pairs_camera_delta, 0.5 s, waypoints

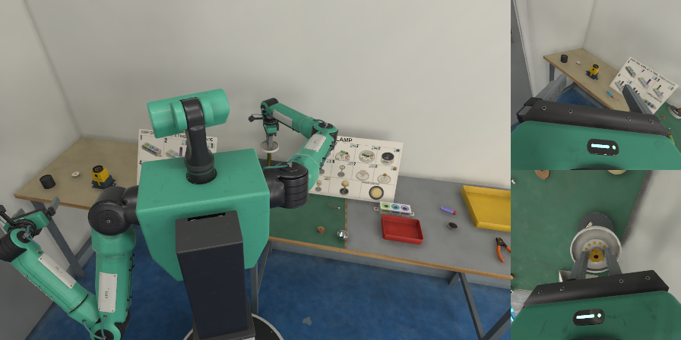R 72 -140 1670, 1 78 63, -17 -62 77, 34. L -734 124 1097, -24 -42 87, 94 -33 9, 110. Base. Camera 1945, -2 -78 -62

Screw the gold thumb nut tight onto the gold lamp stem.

R: position x=+1 y=+1 z=+1 rotation rx=-0.7 ry=-29.4 rz=-24.1 | L: position x=+0 y=+0 z=+0 | base forward=+0 left=+0 turn_left=+0.0
